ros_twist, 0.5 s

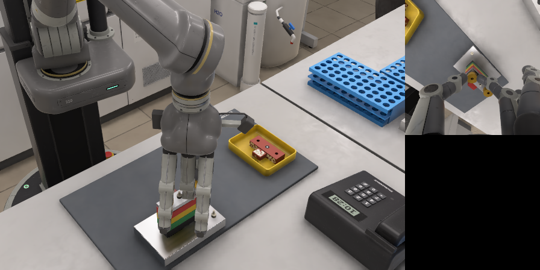R 699 27 131, 1 0 -100, 78 -63 1, 19, tips 0 -23 175, 30 111 168, 0 19 177, -30 112 167. Base. Camera 1232 -297 769, -64 41 -65, 53 85 2

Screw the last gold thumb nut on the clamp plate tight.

twist: {linear: {x: -0.001, y: 0.000, z: 0.000}, angular: {x: 0.01, y: 0.01, z: -0.44}}
gripper: {position: 0.003}
thumb: {thumb_x: 0.000, thumb_y: 0.000, thumb_z: 0.000}
index: {index_x: 0.000, index_y: -0.018, index_z: 0.011}
middle: {middle_x: 0.000, middle_y: 0.000, middle_z: 0.000}
ring: {ring_x: 0.000, ring_y: -0.021, ring_z: 0.011}
cmd_vel: {linear: {x: 0.000, y: 0.000}, angular: {z: 0.000}}
